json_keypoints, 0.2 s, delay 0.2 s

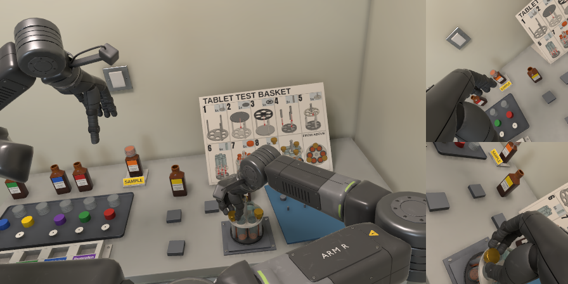R 459 -265 109, 0 0 -100, 80 61 0, 19, tips 14 29 124, 24 64 125, 5 63 125, -10 41 57, -22 41 52. L 438 -12 407, 0 0 -100, -100 0 0, 96, tips 15 12 123, 21 -106 124, 4 -106 125, -13 -107 122, -28 -104 102. Base. Camera -198 -300 721, 85 8 -51, 2 -99 -11
{"right": {"points": [458.5, -265.0, 229.0, 443.4, -276.4, 108.9, 474.2, -252.9, 109.1], "thumb": [13.7, 29.3, 124.2], "index": [24.0, 63.5, 125.0], "middle": [5.2, 62.6, 124.7], "ring": [-9.8, 41.4, 56.7], "little": [-21.8, 41.3, 51.5]}, "left": {"points": [437.6, -11.7, 526.8, 379.5, -12.3, 406.8, 495.5, -11.9, 406.8], "thumb": [15.1, 12.0, 123.1], "index": [21.1, -105.6, 124.2], "middle": [4.0, -106.2, 125.3], "ring": [-12.5, -106.9, 121.5], "little": [-28.1, -104.4, 102.2]}, "base": [0.0, 0.0, 0.000]}

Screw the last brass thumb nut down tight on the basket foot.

{"right": {"points": [459.0, -263.5, 228.7, 452.0, -283.2, 108.8, 465.0, -244.6, 108.6], "thumb": [14.0, 29.3, 124.0], "index": [23.6, 64.8, 124.9], "middle": [5.7, 63.9, 124.7], "ring": [-10.1, 41.7, 56.9], "little": [-21.6, 40.8, 52.2]}, "left": {"points": [437.5, -11.7, 526.7, 379.5, -12.3, 406.7, 495.5, -12.0, 406.7]}, "base": [0.0, 0.2, 0.000]}
